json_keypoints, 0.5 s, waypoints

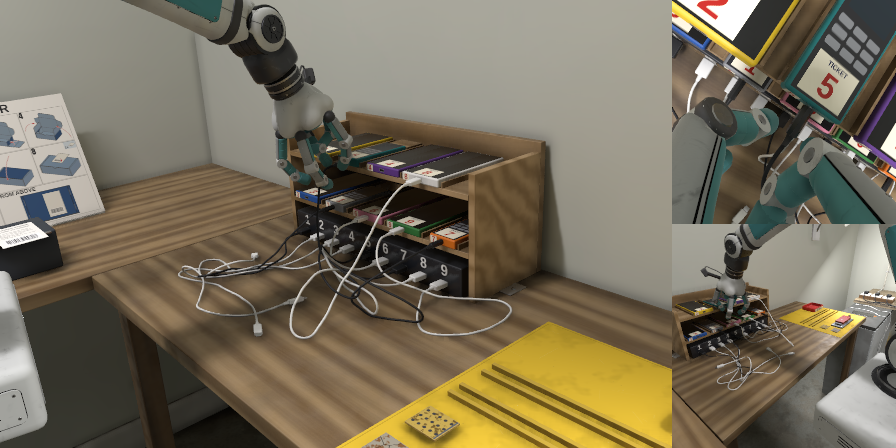R 673 148 177, 46 4 -89, -11 -99 -10, 43, tips 0 -20 147, -20 7 93, 12 16 147, -29 39 146, -46 -15 147. Base. Camera 165 -793 459, 45 83 -34, 86 -50 -7
{"arm": {"points": [618.2, 142.9, 284.1, 676.1, 179.6, 180.7, 669.5, 116.9, 174.1], "thumb": [0.0, -20.1, 146.5], "index": [-20.2, 6.6, 92.9], "middle": [12.1, 16.2, 146.6], "ring": [-28.8, 39.4, 146.4], "little": [-46.4, -15.2, 146.9]}, "base": [0.0, 0.0, 0.000]}

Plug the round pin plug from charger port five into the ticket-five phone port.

{"arm": {"points": [616.4, 139.9, 284.1, 673.3, 172.4, 180.3, 668.6, 121.3, 174.6], "thumb": [0.0, -9.6, 146.5], "index": [-20.1, 6.6, 93.2], "middle": [6.1, 8.2, 145.6], "ring": [-28.8, 39.5, 146.4], "little": [-46.5, -15.0, 147.0]}}
